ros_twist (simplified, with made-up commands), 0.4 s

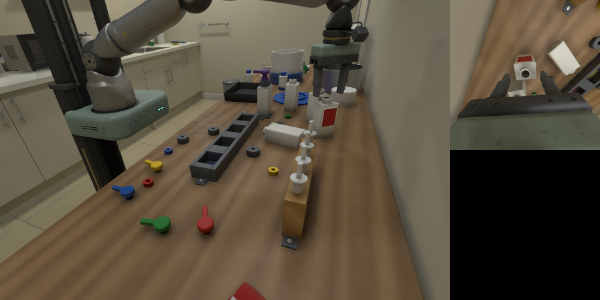R 741 100 137, 0 -1 -100, -81 -58 1, 64. Base. Camera 727 -603 330, -36 80 -49, 93 37 -7

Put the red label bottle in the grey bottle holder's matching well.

twist: {linear: {x: -0.001, y: -0.002, z: -0.122}, angular: {x: 0.03, y: -0.01, z: -0.01}}
gripper: {position: 0.057}
cmd_vel: {linear: {x: 0.000, y: 0.000}, angular: {z: 0.000}}
